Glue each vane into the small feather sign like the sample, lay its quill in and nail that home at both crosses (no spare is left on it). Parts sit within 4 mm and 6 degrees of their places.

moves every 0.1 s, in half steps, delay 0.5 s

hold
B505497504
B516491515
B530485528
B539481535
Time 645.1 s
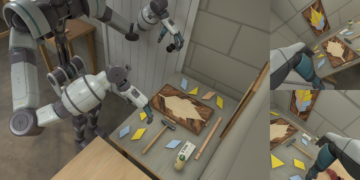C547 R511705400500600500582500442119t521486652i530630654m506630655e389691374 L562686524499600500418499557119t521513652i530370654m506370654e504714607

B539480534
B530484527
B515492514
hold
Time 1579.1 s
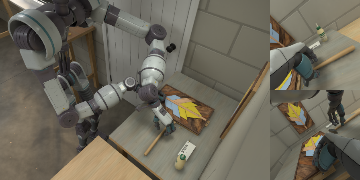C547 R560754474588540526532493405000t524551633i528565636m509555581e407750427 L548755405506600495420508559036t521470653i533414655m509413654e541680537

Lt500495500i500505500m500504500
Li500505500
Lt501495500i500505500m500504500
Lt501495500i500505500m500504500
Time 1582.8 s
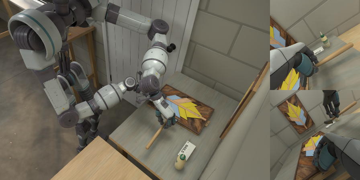C547 R560754474588540526532493405000t524551633i528565636m509555582e407750427 L548738405506600495420508560007t521455653i533427654m508428654e545670538

L491492498507484508500e491518478
L489492499508480512500e490518474
L493486498508476512500e491512469
Rt500502499i500497498 L493490504511470517500e488516466
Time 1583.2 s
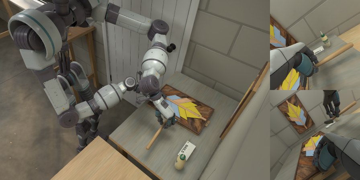C547 R560754474588540526532493405000t524551633i528565636m509555581e407750427 L547738405504600496418506557007t521455653i533427654m508428654e544670536

Rm500500501 L498488509511460522500e486520467
L504482513510452528500e485522469
L513482521508442535500e484526475
L519482530506436540500e485532490
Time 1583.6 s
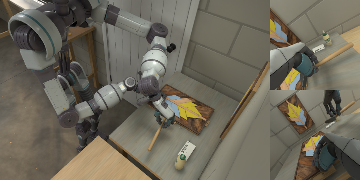C547 R560754474588540526532493405000t525551633i528565636m509555581e407750427 L545736405496600501410496544007t521455653i533427654m508428654e542674531

Rm500500499 L528482540502434543500
L533486547497432545500
L538488551490432543500
L540492559485434540500e482558560
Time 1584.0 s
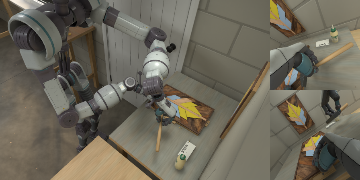C547 R560754474588540526532493405000t524551633i528565636m509555582e407750427 L544733408474597503404474510006t521455653i533427654m508428654e539679525

L542494563482436537500e475564572
L540498565479442533500t503467485e473562579
L540496563477448528500e470556582
L538500564475452522500e466554583
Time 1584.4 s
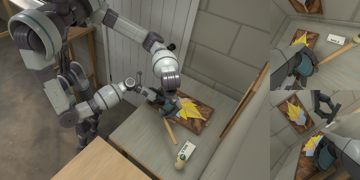C547 R560754474588540526532493405000t524551633i528565636m509555581e407750427 L549729416448583480423445467006t521455653i533427654m508428654e537688531

L536500564476456518500e462550582
L534502565477460515500e459548579
L531504564479462513500e456544576
L530504564478466511500e453542572
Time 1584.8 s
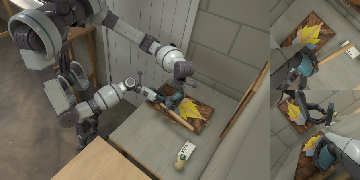C547 R560754474588540527532493406000t524551633i528565636m509555581e407750426 L558728429447564444459423451006t521454653i533427654m508428654e531701547

L528502565479468508500e452538569
L525504563481470508500e452534564
L525504562481474506500e453530560
L522504560482476503500e452528556
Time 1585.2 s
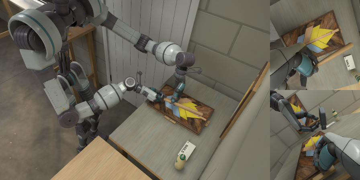C547 R560754474588540527532493406000t524551633i528565636m509555581e407750426 L566728441462547420483412456006t521454652i533427654m508428654e522711564

L520504559484478503500e452526550
L519504557486478502500e455522545
L518502555488480502500e458518542
L515502552488484502500e459516537
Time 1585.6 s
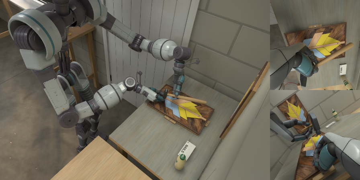C547 R560754474588540527532493406000t524551633i528565636m509555581e407750426 L572728455480532408496405468006t521454652i533427654m508428654e511719578

L512502548490486501500e462514532
L511502543492486500500
L509502539492486500500
L508502535494488500500
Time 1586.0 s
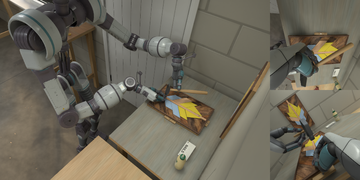C547 R560754474588540527532493406000t524551633i528565636m509555581e407750426 L577728467495522403502403477006t521454652i533427654m508428654e501724588

L505502530496492499500
L505500524496494499500
L505500517496496501500
L503500512496496501500
